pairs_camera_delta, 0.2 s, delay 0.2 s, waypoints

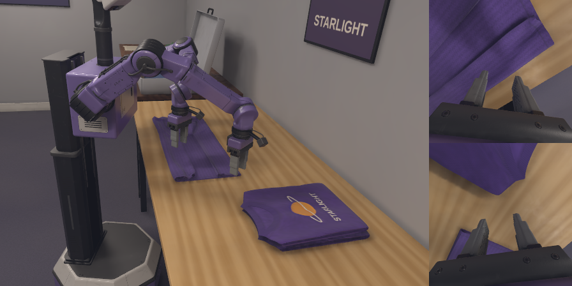R 82 87 1189, -6 91 42, -55 32 -77, 46. L -142 -5 1380, -7 90 42, -55 32 -77, 46. Base. Camera 1494, 6 -90 -42

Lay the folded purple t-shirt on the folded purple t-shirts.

R: position x=+5 y=-8 z=+29 rotation rx=+1.0 ry=-11.6 rz=-5.4 | L: position x=+0 y=+17 z=-25 rotation rx=+0.8 ry=-11.3 rz=-5.6 | base forward=+0 left=+0 turn_left=+0.0
